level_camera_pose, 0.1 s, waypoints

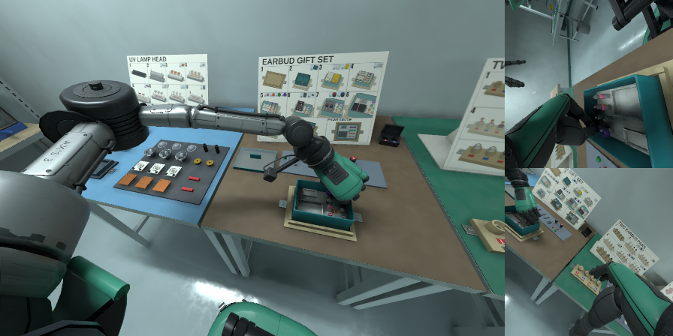R 472 191 -40, 0 100 0, 15 0 99, 96, tips 15 -12 123, 21 106 124, 4 106 125, -13 107 122, -28 104 102. L 203 367 250, 49 80 34, -46 -9 88, 0, tips 13 -43 124, 16 -52 126, 6 -44 67, -10 -41 60, -21 -40 54. Base. Camera 427, -5 72 69, 100 7 0
R618548240500600500515500599096t500500500i500500500m500500500r500500500l500500500 L551592313549580534454491588000t500500500i500500500m500500500r500500500l500500500 B500500500

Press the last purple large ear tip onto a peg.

R618548240500600501516499599096 L550594313548581534454491588000t503491497i502509497m500500499r499499499l500500499
